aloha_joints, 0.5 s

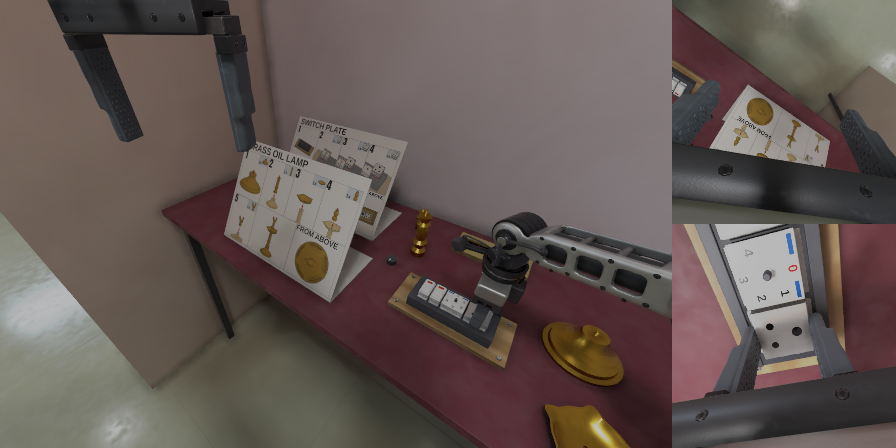R joints 75 31 -93 69 -98 75 -25, 535 -197 54, 0 0 -100, 90 -43 0, 44. L joints 154 44 -119 103 135 -100 51, 345 208 461, 0 0 -100, 0 100 0, 110. Torso joints 454. Base. Head 12 36. Camera 125 18 542, 79 17 -59, 21 -98 0
[2.684, 0.775, -2.084, 1.801, 2.361, -1.747, 0.893, 1.00, 1.313, 0.537, -1.629, 1.197, -1.715, 1.312, -0.436, 0.40, 0.454, 0.000, 0.000, 0.000, 0.212, 0.633]

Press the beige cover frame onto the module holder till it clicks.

[2.684, 0.776, -2.084, 1.803, 2.361, -1.746, 0.893, 1.00, 1.315, 0.536, -1.628, 1.195, -1.713, 1.316, -0.437, 0.52, 0.454, 0.000, 0.000, 0.000, 0.212, 0.633]
